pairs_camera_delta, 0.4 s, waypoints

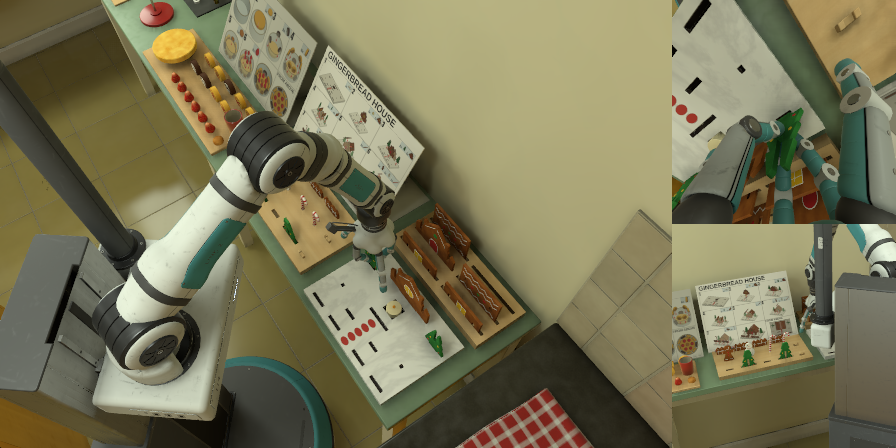R 93 77 1453, 5 54 84, 86 -45 24, 3, tips 0 -13 146, 90 -29 145, 6 5 147, -6 6 146, -89 -29 145. Base. Camera 1370, -6 -50 -86

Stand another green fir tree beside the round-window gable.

position x=+0 y=+1 z=+1 rotation rx=-1.2 ry=+0.6 rz=+0.7 grip=-3 thumb thumb_x=+0 thumb_y=+9 thumb_z=-5 index index_x=+0 index_y=+0 index_z=+0 middle middle_x=-8 middle_y=-8 middle_z=-6 ring ring_x=+7 ring_y=-7 ring_z=-6 little little_x=+0 little_y=+0 little_z=+0 | base forward=+0 left=+0 turn_left=+0.0
